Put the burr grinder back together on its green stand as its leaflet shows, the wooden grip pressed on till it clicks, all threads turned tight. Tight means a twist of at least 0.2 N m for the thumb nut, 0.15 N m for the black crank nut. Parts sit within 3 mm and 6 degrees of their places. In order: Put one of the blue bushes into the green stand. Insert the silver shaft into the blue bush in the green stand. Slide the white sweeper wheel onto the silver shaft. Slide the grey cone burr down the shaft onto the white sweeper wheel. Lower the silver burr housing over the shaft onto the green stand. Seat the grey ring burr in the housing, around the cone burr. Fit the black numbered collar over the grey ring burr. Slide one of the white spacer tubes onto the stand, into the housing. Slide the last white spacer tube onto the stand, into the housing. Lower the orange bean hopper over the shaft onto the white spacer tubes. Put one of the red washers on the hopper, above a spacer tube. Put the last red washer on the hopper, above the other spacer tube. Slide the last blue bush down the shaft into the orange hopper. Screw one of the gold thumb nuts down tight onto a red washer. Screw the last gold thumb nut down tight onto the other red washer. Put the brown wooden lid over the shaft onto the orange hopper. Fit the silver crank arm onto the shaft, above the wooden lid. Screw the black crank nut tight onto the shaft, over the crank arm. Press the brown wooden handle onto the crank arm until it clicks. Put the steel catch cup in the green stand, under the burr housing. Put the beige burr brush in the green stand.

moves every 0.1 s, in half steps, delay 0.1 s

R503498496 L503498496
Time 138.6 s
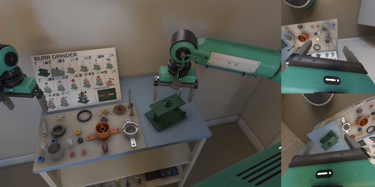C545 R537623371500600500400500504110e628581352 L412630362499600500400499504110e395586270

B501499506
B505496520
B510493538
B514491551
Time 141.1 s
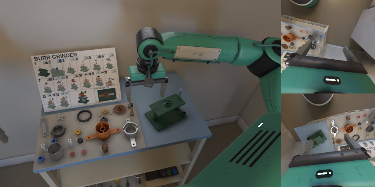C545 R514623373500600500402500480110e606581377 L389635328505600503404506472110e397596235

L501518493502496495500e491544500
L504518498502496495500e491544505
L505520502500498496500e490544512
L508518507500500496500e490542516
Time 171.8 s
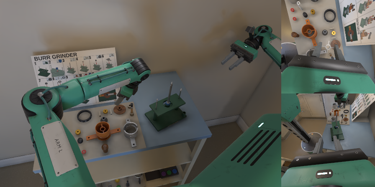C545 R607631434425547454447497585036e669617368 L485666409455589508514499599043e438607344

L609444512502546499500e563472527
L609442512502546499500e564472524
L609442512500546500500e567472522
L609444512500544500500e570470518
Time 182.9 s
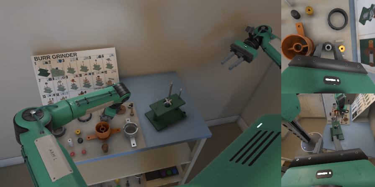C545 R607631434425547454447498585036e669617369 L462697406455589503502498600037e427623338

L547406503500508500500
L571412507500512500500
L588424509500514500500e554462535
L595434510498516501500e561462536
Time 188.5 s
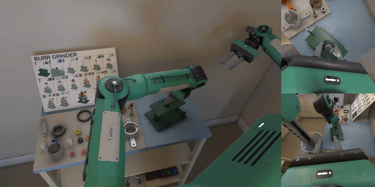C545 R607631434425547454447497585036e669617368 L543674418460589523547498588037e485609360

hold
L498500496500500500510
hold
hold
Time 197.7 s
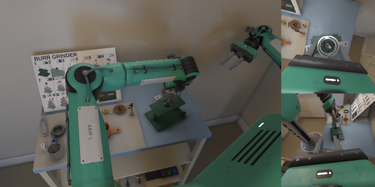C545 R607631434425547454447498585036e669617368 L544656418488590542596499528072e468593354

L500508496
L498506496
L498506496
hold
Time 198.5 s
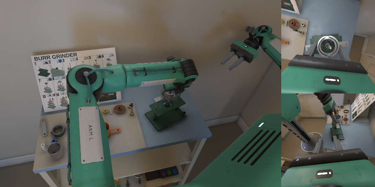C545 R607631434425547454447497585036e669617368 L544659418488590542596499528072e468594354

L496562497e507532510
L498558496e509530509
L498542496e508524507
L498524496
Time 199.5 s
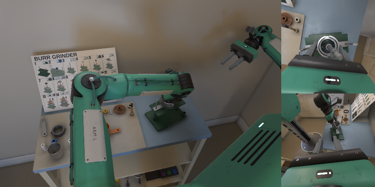C545 R607631434425547454447497585036e669617368 L544675418488590542596499528072e469602356

hold
hold
L498488492
L501470484
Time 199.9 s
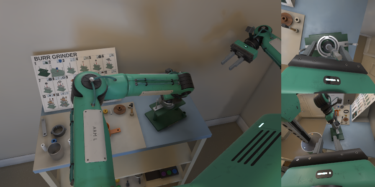C545 R607631434425547454447497585036e669617369 L544675418488590542596499528082e469602356

L503454479
L505448475
L505448475
L504448473
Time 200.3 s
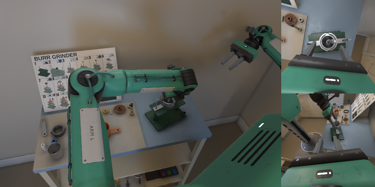C545 R607631434425547454447497585036e669617369 L545665414488590542596499528082e468598355

L503440479
L497422486500498500500e501460488
L475416490500490500500e488454481
L440418488500480500500e465458475
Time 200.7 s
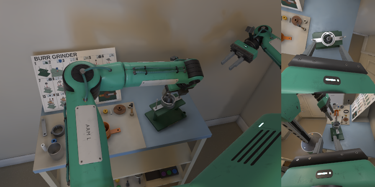C545 R607631434425547454447497585036e669617369 L545650410488590542596499530082e467590353

L407446484500470500494e446474473
L386486484500464500500e433492474
L379520483500462500500e428508474
L381532482500460500500e431514474
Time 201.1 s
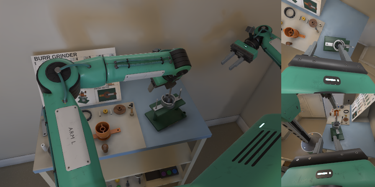C545 R607631434425547454447497585036e669617369 L525643407479590538586499551076e455583346

L381536482501460502500e433518474
L383538481501462502500e436520472
L382538479500462500500e437524469
L380538480500460500500e439526468
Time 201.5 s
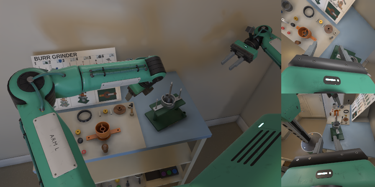C545 R607631434425547454447497585036e669617369 L499651403468590531567498574076e440587339

L382538479498460501500e443526468
L383538481498462501500e447526466
L380538480501460502500e447526462
L384536478501460502500e450530463
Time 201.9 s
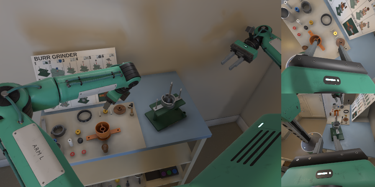C545 R607631434425547454447497585036e669617369 L473660398461590520542499591076e426592330

L384538478501460502500e454526463
L385538480500462500500
L385536480500462500500
L386536479501462502500
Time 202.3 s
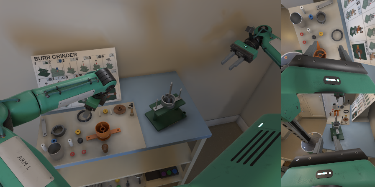C545 R607631434425547454447497585036e669617369 L448669394456590507514499599076e415597321

L386538479501462502500e471528470
L387538481500462500500e477520473
L392542481500462500500
L399552482501464502500
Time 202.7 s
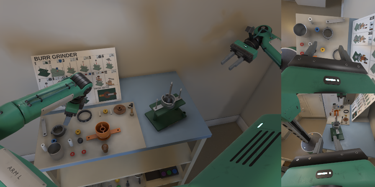C545 R607631434425547454447498585036e669617369 L423678389456590494484499599076e408603312

L423558485501474502500
L460554491501488502500
L487538496500496500500
L499514498
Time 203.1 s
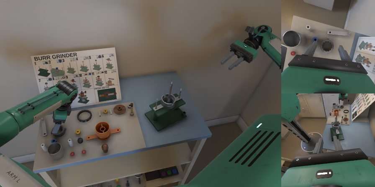C545 R607631434425547454447498585036e669617369 L409690386457589487468499595076e405610309

hold
L502498499501500502500
hold
hold
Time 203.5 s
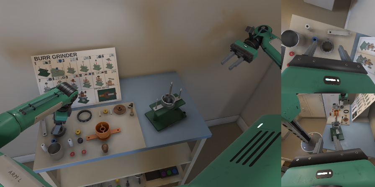C545 R607631434425547454447497585036e669617369 L409691387457589487468499595076e405611310

L501516497500512500500
L501534497500522500500
L499540498500518500500e504508507
L500532500500510500500e505510509
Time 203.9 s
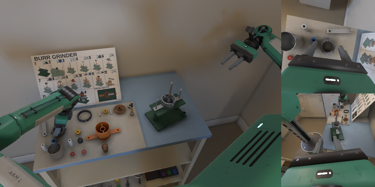C545 R607631434425547454447498585036e669617369 L409696386456589491478499597076e404612309

L500516500e504508507
R501498497 L501506497
hold
L501498497502500499460
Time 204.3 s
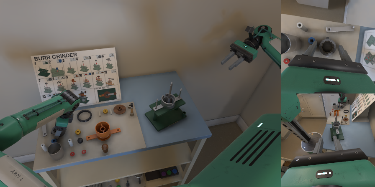C545 R607631434425547454447498585036e669617369 L409700387455589492480499598076e405613310

L501498497502500499460
L499498498500500500460
L499498498500500500490
L501498497500500500490
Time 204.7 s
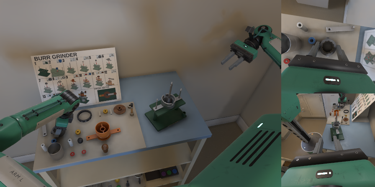C545 R607631434425547454447498585036e669617369 L409700387455589492480499598059e405613310

L501498497500500500490
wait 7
L502498499
hold
hold
L501498497
L501494497
L509480500500502500500
L521464503500506500500
L551452508500514500500
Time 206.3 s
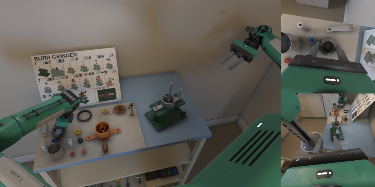C545 R607631434425547454447498585036e669617369 L410698387456589493481499598059e405613310

L580446516500522500500
L599442522501528502500e527470536
L607444522500530500500e532470540
L610442523500532500500e539468545
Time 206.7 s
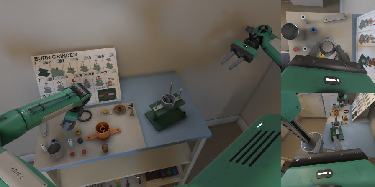C545 R607631434425547454447498585036e669617368 L425688391455589500496498600059e407608313

L607442522500532500500e540470545
L609440521500532500500e543472545
L609442521500532500500e548468545
L610442523500532500500
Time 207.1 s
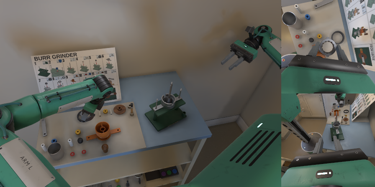C545 R607631434425547454447498585036e669617369 L449675396456589511521499598059e415601322

L607442522500530500500
L607442522500530500500
L607442522500532500500e561468541
L609442521502532499500e565468539
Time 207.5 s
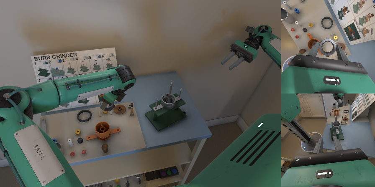C545 R607631434425547454447498585036e669617369 L473663402459589520543499590059e426594332

L609442521502532499500e566474538
L609442521500532500500e567476535
L609440521500532500500e571476534
L608442519502532499500e571478529
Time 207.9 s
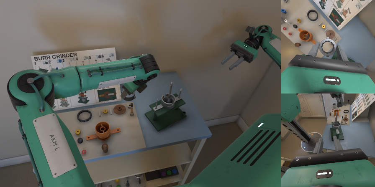C545 R607631434425547454447497585036e669617368 L498651408465589530564499577059e441587340

L609442521502532499500e574480527
L608442519502532499500e578482526
L608444519502532499500e579486523
L611454520502532499500e583492523
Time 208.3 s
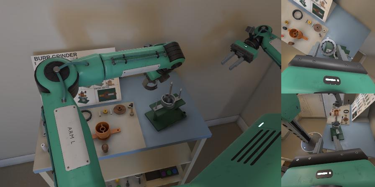C545 R607631434425547454447497585036e669617368 L522639414474589537581499559059e456582346

L606474518500530500500e582502524
L571518511502520499500e551518521
L527560504502508499500
L500578500
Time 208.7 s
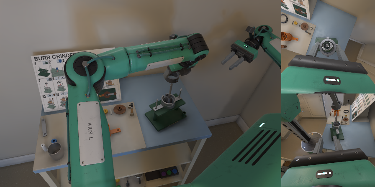C545 R607631434425547454447497585036e669617369 L544635418481589542591499542059e472582350

L495574498
L498572496
L500570496e505532511
L498560496
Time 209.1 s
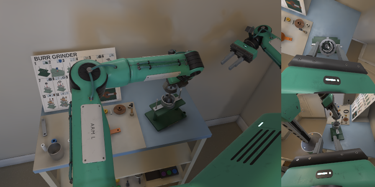C545 R607631434425547454447498585036e669617369 L544652419482589542591499541059e471590354

L496548497
L496526497
hold
hold
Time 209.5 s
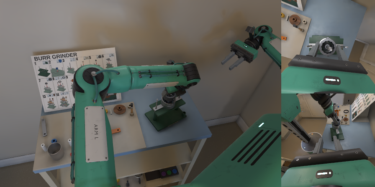C545 R607631434425547454447498585036e669617368 L544663419482589542591499541059e472595355

hold
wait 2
L496496497
hold
hold
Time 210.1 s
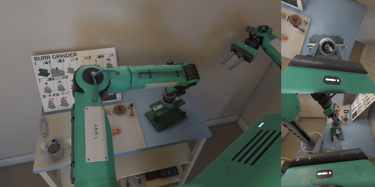C545 R607631434425547454447497585036e669617368 L544663419482589542591499541059e472595355

hold
L498498496500502500500
L496502497500504500500
L496506497
L498508496502502499500
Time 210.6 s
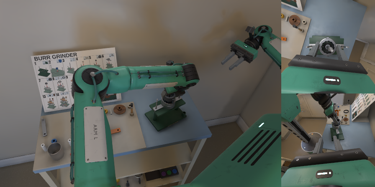C545 R607631434425547454447497585036e669617368 L544664419483589542592499539059e471595355

L501508497
L499506498
L498506496
L498506496
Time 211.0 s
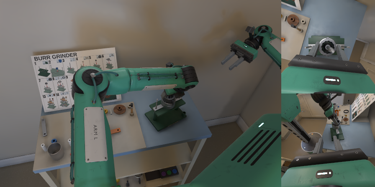C545 R607631434425547454447497585036e669617368 L544666419483589543592499539059e471597356

L498508496
L498506496
L498506496
L499506498
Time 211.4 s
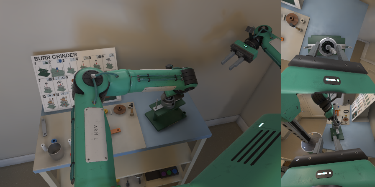C545 R607631434425547454447497585036e669617368 L544668419483589543592499539059e471598356

L499504498
hold
L498498496
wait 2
L498498496500500500510
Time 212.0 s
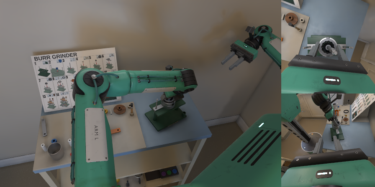C545 R607631434425547454447497585036e669617368 L544670419483589543592499539059e471599356

hold
hold
hold
L501488493
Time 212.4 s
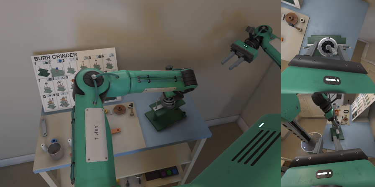C545 R607631434425547454447497585036e669617369 L544670419483589543592499539069e471599356

L503470485
L507456478
L507450474
L508448471e505468493
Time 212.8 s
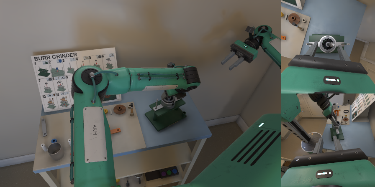C545 R607631434425547454447497585036e669617369 L545663416483589543592499539069e471596355

L507446474
L504436478
L495422487
L470420495
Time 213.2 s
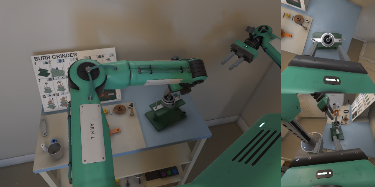C545 R607631434425547454447497585036e669617369 L547650411483589543592499538069e470589353

L433436500e447472475
L404472501500500500522e423490472
L391518501e413516475
L389548502e412532477
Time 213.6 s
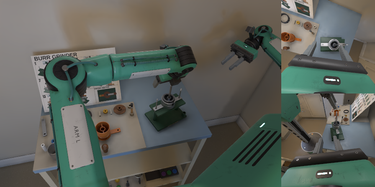C545 R607631434425547454447497585036e669617369 L531640411483589543592499538090e459583347

L390556504e416538475
L394558502500502500500e420538471
L393560501e423542467
L391560501e426542464
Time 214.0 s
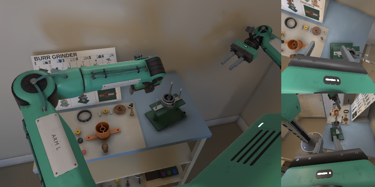C545 R607631434425547454447498585036e669617369 L507653412484589544593499538091e440590341

L392560503e431540461
L394558502e437538460
L393560501e441540458
L391560501e443538455
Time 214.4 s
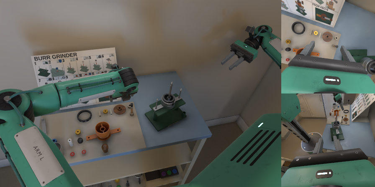C545 R607631434425547454447497585036e669617369 L484667412484589543593499538091e424598331

L392560503500502500500
L392560503
L394558502
L394558502
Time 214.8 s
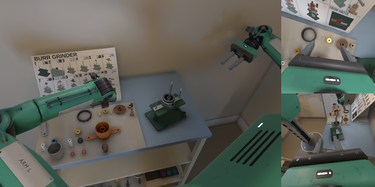C545 R607631434425547454447497585036e669617369 L460680413484589543593499537091e413606321

L396556503e475526468
L409548501
L433536500
L459522498
